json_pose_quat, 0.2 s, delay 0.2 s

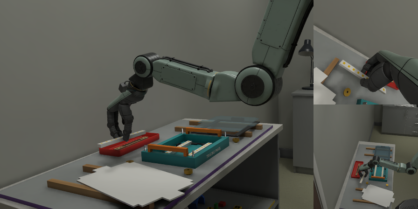R 645 -206 103, 0 0 -100, 86 -51 0, 13, tips 19 40 148, 31 72 150, 8 72 149, -14 51 67. Base. Camera 270 879 370, 22 -96 -15, -97 -22 -6
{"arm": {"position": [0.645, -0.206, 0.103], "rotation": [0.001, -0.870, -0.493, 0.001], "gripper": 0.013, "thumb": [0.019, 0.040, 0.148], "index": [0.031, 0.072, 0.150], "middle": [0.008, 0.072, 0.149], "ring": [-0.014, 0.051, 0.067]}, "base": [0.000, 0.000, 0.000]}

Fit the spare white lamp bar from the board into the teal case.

{"arm": {"position": [0.559, -0.252, 0.105], "rotation": [0.002, -0.854, -0.520, 0.000], "gripper": 0.000, "thumb": [0.021, 0.053, 0.144], "index": [0.030, 0.064, 0.148], "middle": [0.007, 0.066, 0.146]}}
